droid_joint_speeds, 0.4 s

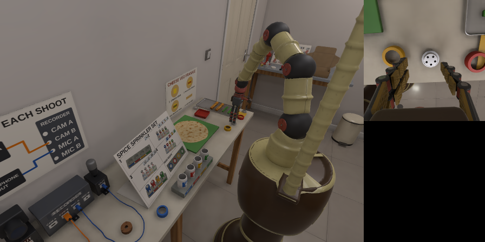R joints 48 22 34 92 1 32 -48, 403 -402 926, 0 1 -100, -2 -100 -1, 66. Torso joints 305. Base. Camera 50 836 1695, 46 -70 -55, -83 -56 1

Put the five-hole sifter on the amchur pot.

[0.03, 0.07, -0.01, -0.07, 0.00, 0.00, -0.03, 0.50, 0.000, 0.000, 0.000, 0.000]
